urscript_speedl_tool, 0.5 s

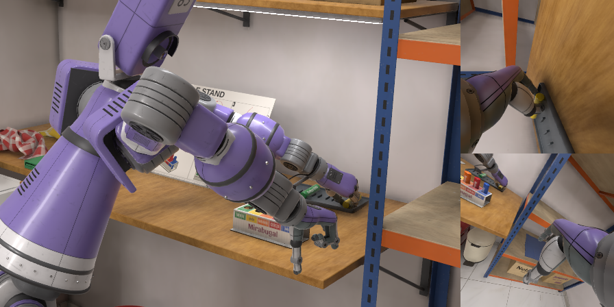R 181 583 1378, 19 97 16, 75 -25 62, 61, tips 15 -5 125, 15 98 125, 6 44 74, -10 40 66. L 340 688 1993, 35 71 61, -87 0 50, 6, tips 15 -32 124, 16 -62 125, 7 -43 70, -10 -40 61. Base. Camera 1561, 1 27 96, 100 -2 0

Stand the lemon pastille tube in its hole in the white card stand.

speedl(in_tool([0.000, 0.000, 0.000, 0.00, 0.00, 0.00]), a=5) # right
rq_move(93) # right
set_thumb([0.000, 0.000, 0.000]) # right
set_index([0.000, 0.000, 0.000]) # right
set_middle([0.000, 0.000, 0.000]) # right
set_ring([0.000, 0.000, 0.000]) # right
speedl(in_tool([-0.024, 0.016, -0.095, 0.01, 0.17, -0.09]), a=5) # left
rq_move(255) # left
set_thumb([0.000, 0.002, 0.000]) # left
set_index([-0.001, -0.001, 0.000]) # left
set_middle([0.000, 0.000, -0.008]) # left
set_ring([0.000, -0.003, -0.007]) # left
set_base([0.000, 0.000, 0.000])
